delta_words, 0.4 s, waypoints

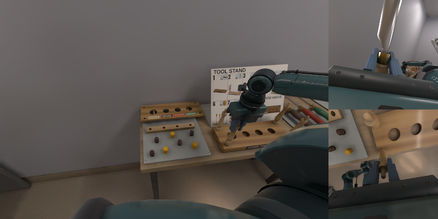R 283 414 353, -1 100 1, 99 1 14, 20. L -439 18 50, 55 -32 77, 81 -1 -59, 26. Base. Head -25 42. Camera 524, 0 67 74, 100 0 0

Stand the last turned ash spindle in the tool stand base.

R down 10 tipaway 0 close 19 L right 1 up 1 tipaway 0 close 26 B500500500
